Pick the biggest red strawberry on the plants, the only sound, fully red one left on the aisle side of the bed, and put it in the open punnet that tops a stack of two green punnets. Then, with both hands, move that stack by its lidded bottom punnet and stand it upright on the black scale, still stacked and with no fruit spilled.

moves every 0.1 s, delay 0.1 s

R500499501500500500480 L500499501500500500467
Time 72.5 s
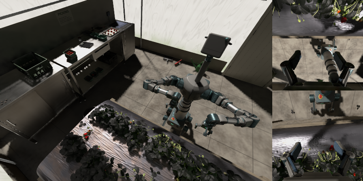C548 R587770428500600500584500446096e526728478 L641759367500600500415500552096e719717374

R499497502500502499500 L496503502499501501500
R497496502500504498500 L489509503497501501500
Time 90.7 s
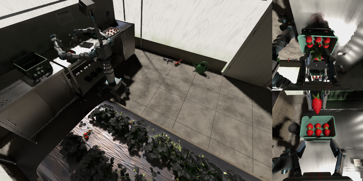C548 R241746704466571438412500547076e321724787 L223743671514595527412500548038e259721596

hold
hold
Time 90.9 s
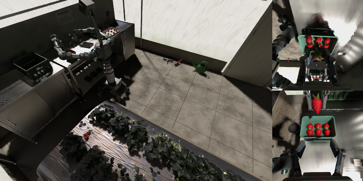C548 R241746704466571438412500547076e321724787 L223744671514595527412500548038e259721596

hold
R503509501 L507504504
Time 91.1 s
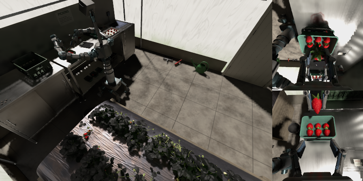C548 R241746704466571438412500548076e321724787 L223744671514595527412500548038e259721596

R504521503500501500500 L512510508
R504533505500502500500 L517516512500501500500
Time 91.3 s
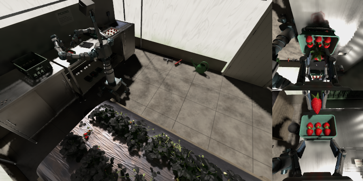C548 R241751705466571438412500548076e322726788 L225746673514595527412500548038e258722596

R505540505500502500500 L520520514
R504543503500502500500 L519522513500501499500
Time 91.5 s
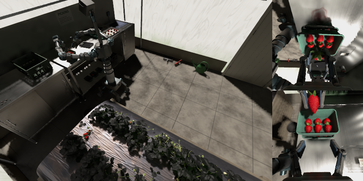C548 R242760706465571439413500549076e322730790 L229751676514595527413499549038e258724595

R503542500 L515520510
R500538497 L509517505
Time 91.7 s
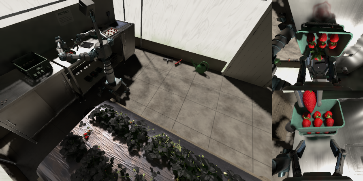C548 R242770706465571439414500550076e322735791 L232756678515595526413500549038e258725595

R498533494 L504514502
R498525494500501501500 L502513500
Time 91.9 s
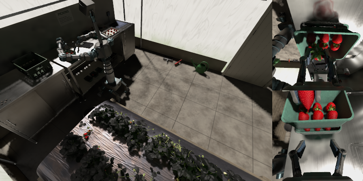C548 R241778704465571439414500550076e321739791 L233759679515595526413500549038e258727594

R499518496 L501510499
R501508498 L502505500
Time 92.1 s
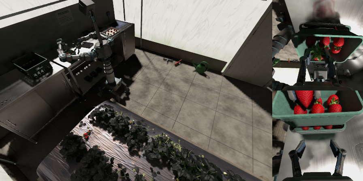C548 R241782704464571439414500551076e320740790 L233762679515595527413500549038e258728594

hold
hold
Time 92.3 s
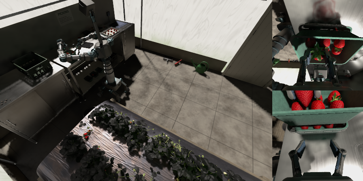C548 R241783703464571439414500551076e320741790 L233763679515595527413500549038e258728594

hold
L501498500500501500516
hold
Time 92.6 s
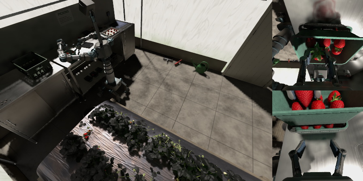C548 R241783703464571439414500551076e320741790 L233763679515595527413500549038e258728594

hold
hold
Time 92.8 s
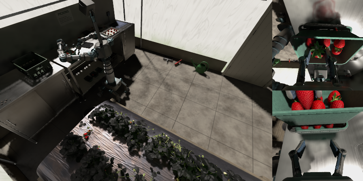C548 R241783703464571439414500551076e320741790 L233763679516595527413500550054e258728594

L502496501
L501487501
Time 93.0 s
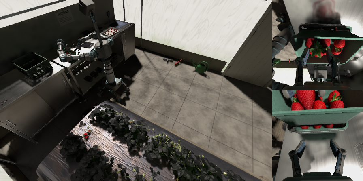C548 R241783703464571439414500551076e320741790 L233763679516595527413500550054e258728594

L499478498501499500500e501491503
Re497500497 L491476488505499498500
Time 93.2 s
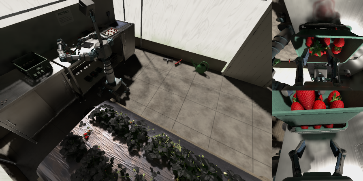C548 R241783703464571439414500551076e320741790 L232760679516595527413500550054e258726594

L481479477509500495500
R501499499 L472488468512500493500
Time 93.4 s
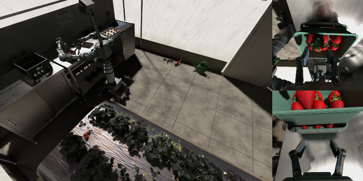C548 R241783704464571439414500551076e320740790 L230755675518593532413500549054e259727591

L469499464514500492500
L472513468515500491500
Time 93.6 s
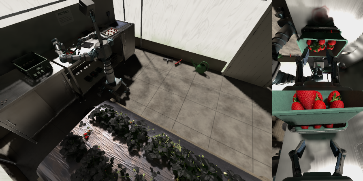C548 R241783703464571439414500551076e320740790 L225753670521590538413500550054e260729589

L478524475514500491500
L488535487512500493500
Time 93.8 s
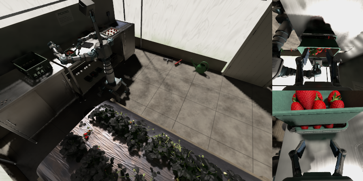C548 R241783703464571439414500551076e320740790 L218756662527583548413500550054e261733586

L498542499509500495500e502518494
L504542504506500497500e500514497
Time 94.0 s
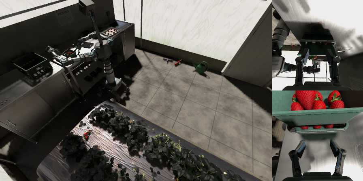C548 R241783703464571439414500551076e320740790 L214766658533575558413500550054e262740583

L505537506504500498500e500512499
L505529505
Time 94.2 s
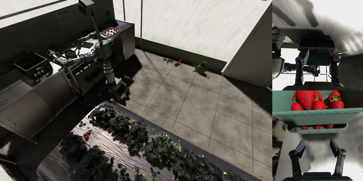C548 R241783703464571439414500551076e320740790 L215775659535572560413500550054e263743582

L504520505
L503510503
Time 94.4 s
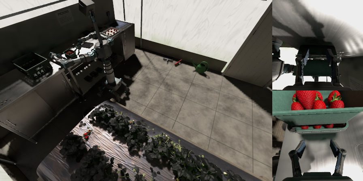C548 R241783703464571439414500551076e320740790 L216780660535571561413500550054e263743582

hold
hold
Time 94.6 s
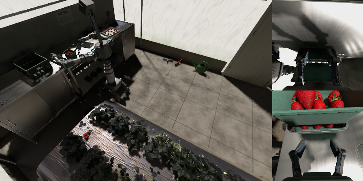C548 R241783703464571439414500551076e320740790 L216783661535571561413500550054e263744582

hold
hold
R498500495500499500500 L506499506500500500522
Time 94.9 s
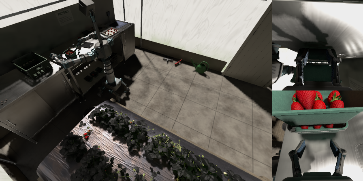C548 R241783703464571439414500551076e320740790 L216783661535571561413500550054e263744582

R494501489 L509501511
R494500488500499500500 L509501512
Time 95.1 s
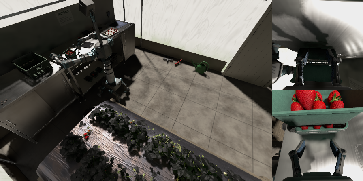C548 R240783702464571439414500551076e319741789 L217784662535571561413500550054e263744582

R495499490 L508500510
R497499493 L507498508
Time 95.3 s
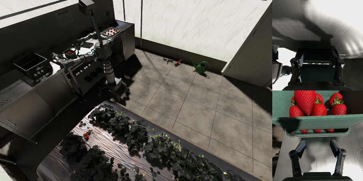C548 R238784700465571439413500550076e317741787 L218784664535571561413500550076e263745582

R498499495 L506498507
R499498497
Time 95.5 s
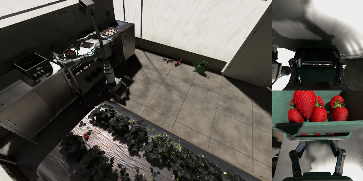C548 R237784698465571439413500550076e316741785 L220785666535571561413500550076e263745582

hold
L503498503
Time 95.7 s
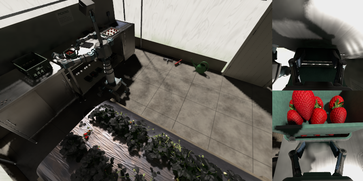C548 R237784698465571439413500550076e316741784 L220785666535571561413500549076e263745582

hold
R501498498
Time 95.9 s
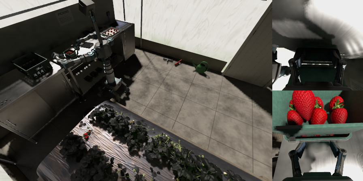C548 R237784698465571439413500550076e316741784 L220785667535571561413500549076e263745582

L503498503
hold
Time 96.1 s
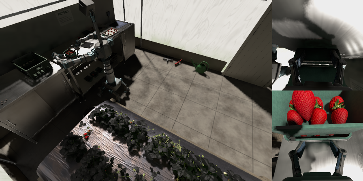C548 R237784698465571439413500550076e316741784 L220785667535571561413500549076e263745582

R501492498 L503491503
R501483498 L503483503
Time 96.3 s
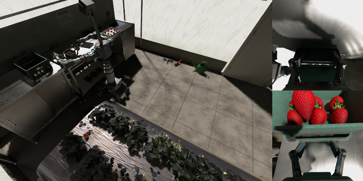C548 R237784698465571439413500550076e316741784 L220784667535571561413500549076e263745582

R502472499 L504473504
R503466502 L505467507
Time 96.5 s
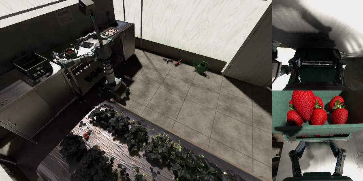C548 R237780698465571439413500550076e316740784 L220780667535571561413500549076e263744582

R507470514499499500500 L510470519501500500500e494488509
R512479529499498500500 L516478533501499499500e492490513
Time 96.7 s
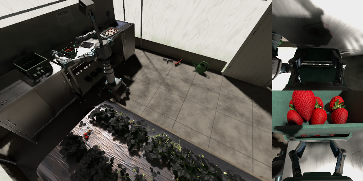C548 R237773699465571439413500550076e317736785 L220773668535571561413500549076e262742583

R515487540e520501524 L520487544
R517492545499498500500 L521493550500499500500
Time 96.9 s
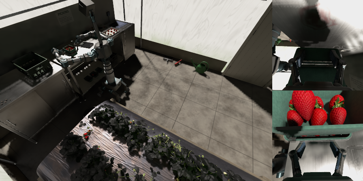C548 R240770707466571439413500549076e320736789 L223770676534571562412500548076e261740585

R518496547499498500500 L523497551
R518499547499498500500 L523498550501499500500
